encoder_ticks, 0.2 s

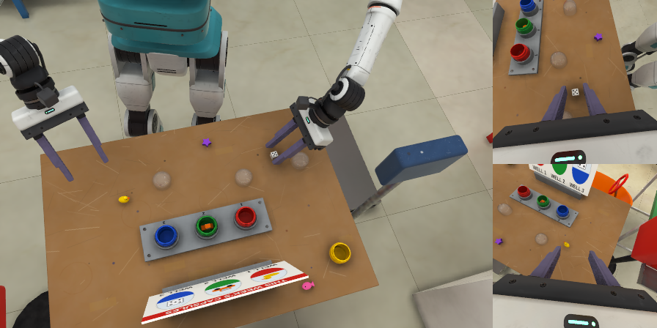R joints 50 35 -45 116 -126 88 21, 510 -92 141, 43 34 -84, 62 -78 0, 71. L joints 23 91 -50 109 -64 46 -67, 379 347 28, 21 -50 -84, -92 -38 0, 41. Torso joints 373. Base. Camera 835 212 925, -42 6 -91, -5 99 9
2619,2446,1531,3373,611,3053,2287,71,2313,3087,1484,3289,1319,2577,1284,41,373,0,0,2048

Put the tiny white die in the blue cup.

2619,2446,1531,3374,611,3053,2287,71,2312,3093,1483,3294,1320,2569,1281,14,373,0,0,2048
